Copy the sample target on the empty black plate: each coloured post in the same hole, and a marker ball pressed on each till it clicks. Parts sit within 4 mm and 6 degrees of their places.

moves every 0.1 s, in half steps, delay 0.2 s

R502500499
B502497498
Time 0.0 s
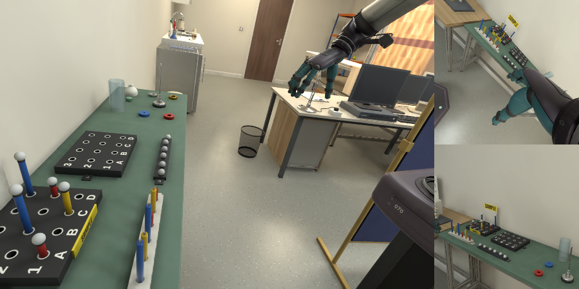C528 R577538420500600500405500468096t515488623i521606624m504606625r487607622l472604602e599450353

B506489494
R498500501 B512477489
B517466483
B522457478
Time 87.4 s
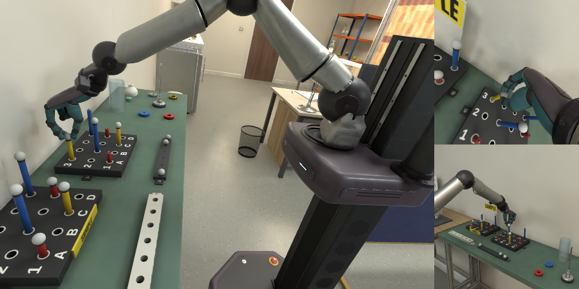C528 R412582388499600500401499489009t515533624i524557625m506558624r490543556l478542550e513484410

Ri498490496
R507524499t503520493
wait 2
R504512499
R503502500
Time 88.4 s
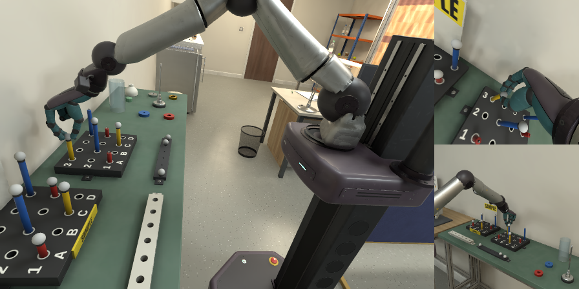C528 R412582388500600500401500489009t515534624i525557625m507558625r490543556l478542550e513484410

Rt501514496i498493498m499494497
hold
hold
Ri498492497
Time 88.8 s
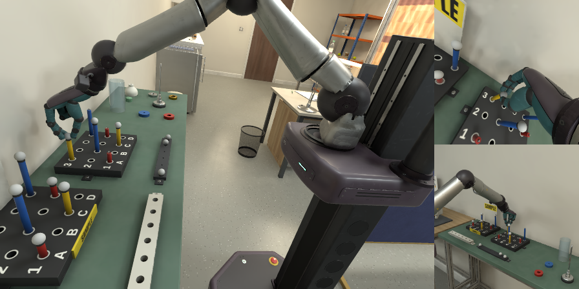C528 R412581388500600500401500489010t515534624i524558626m506558625r490543556l478542550e513483410

R503500500t501507498i499496499m500497499
R503506500t500500499i501500500m501500500
Rt500498500i500502500m500502500
Rt500496500i500504500m500504500
R501490502t500491500i501512500m500510500r500499502l500499501
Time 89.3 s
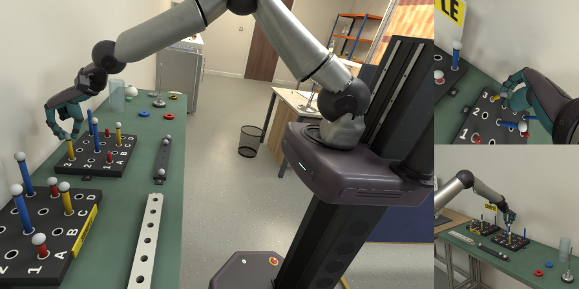C528 R412582388500600500401500489012t515532624i525559626m506559625r490543556l478542550e513484410

R501472502i499510499m500510500r500498506l501498505
R514454501t500496500i499506499m500506500r500499504l500498504
R537448500r500499503l501498506
R568460499r500499505
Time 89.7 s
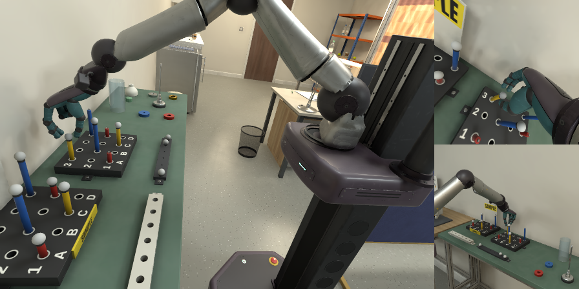C528 R412580388500600500401500489030t515524624i525569625m506569625r490541559l478540553e513483411

R601482500l501500504
R623508499r500500504l500500502
R635524499
R639534498
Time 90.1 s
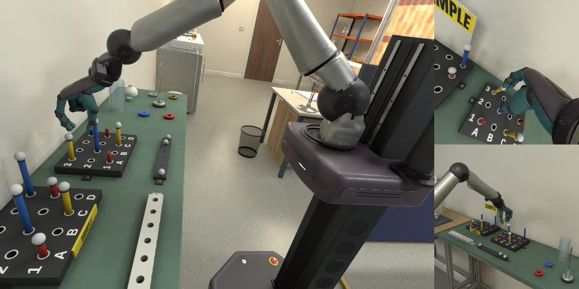C528 R426575388500600500401500489030t515524624i524569625m506569625r490540565l479539559e523471409

R639538498
R639540498
R636540498
R633546498
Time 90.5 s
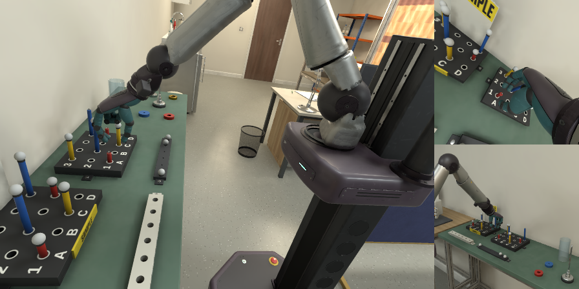C528 R446580387500600500401500489030t515524624i524569625m506569625r490540566l478539559e530463404

R629556499e507490425
R609562501
R578562501
R544548502
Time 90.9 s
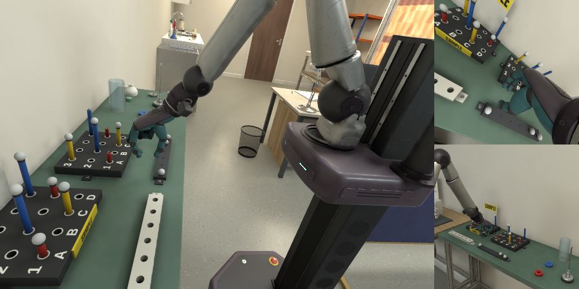C528 R468588387500600500401500489030t515524624i524569625m506569625r490540566l478539559e535458393

R521528503
R510512502
hold
hold
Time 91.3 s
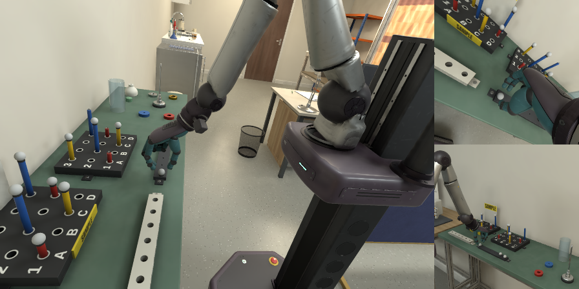C528 R475596387500600500401500489030t515524624i524569625m506569625r490540566l478539559e531461386

hold
R500510500t500504500i500496500m500495500
R500520500
R500522500t500504500i500496500m500495500
R500516500t500504500i500496500m500495500
